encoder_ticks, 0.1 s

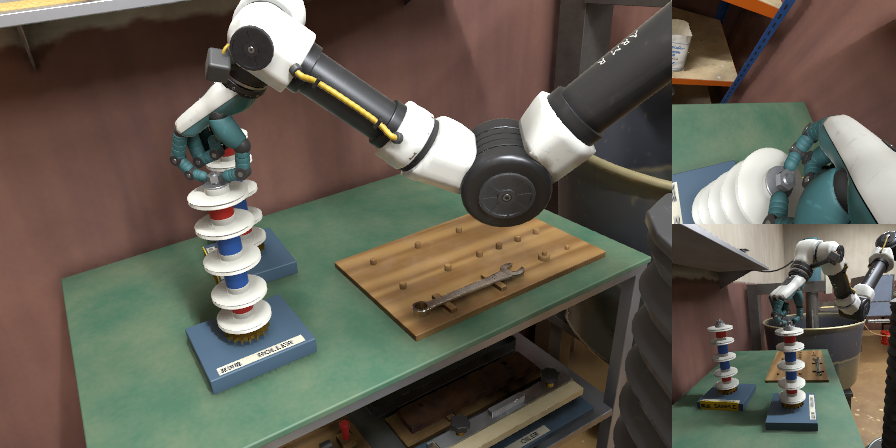R joints 38 14 92 4 -95 14, 580 -347 272, -1 0 -100, 95 -30 -1, 13, tips 18 28 106, 18 66 108, 6 45 62, -10 43 56, -22 42 51. Torso joints 412. Base. Camera 394 327 544, 5 -89 -46, -99 0 -10
2482,2209,3097,2090,970,2202,13,18,28,106,18,66,108,6,45,62,-10,43,56,-22,42,51,412,0,0,2048

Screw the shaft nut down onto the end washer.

2496,2315,3077,2411,985,1926,12,17,28,106,18,66,108,6,43,69,-10,42,60,-21,39,54,412,0,0,2048
